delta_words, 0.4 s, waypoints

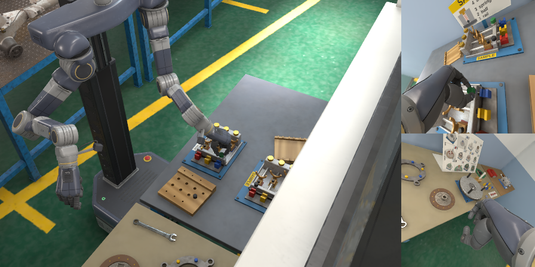R -425 1136 807, 0 100 0, 9 0 -100, 10, tips 18 29 106, 18 65 108, 6 43 74, -10 40 66, -21 39 59. L 67 1287 1154, 0 100 0, -100 0 -3, 4, tips 16 -34 124, 15 -62 125, 7 -44 67, -10 -40 60, -21 -40 54. Base. Camera 1358, -1 71 70, 100 2 0

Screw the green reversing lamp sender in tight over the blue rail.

R down 1 near 1 ccw 1 open 1t500500500i500500500m500500499r500499499l501500500 L near 1 cw 4 close 4t504468484i507534482m500500497r500499497l500499498 B500500499
